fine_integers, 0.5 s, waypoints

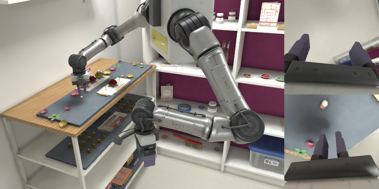R 447 -308 91, 0 0 -100, -100 -5 0, 21. L 267 363 112, 0 0 -100, 0 -100 0, 94. Base. Camera 462 1119 742, -22 -87 -45, -96 27 -4
44652,-30808,9058,-22710,21690,5,2082,26663,36304,11211,-31403,1,-3,9400,0,0,0

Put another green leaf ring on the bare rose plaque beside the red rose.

59661,-19592,6688,-21732,22731,-19,2082,26649,36304,11203,-31416,0,0,9400,-1,3,-1
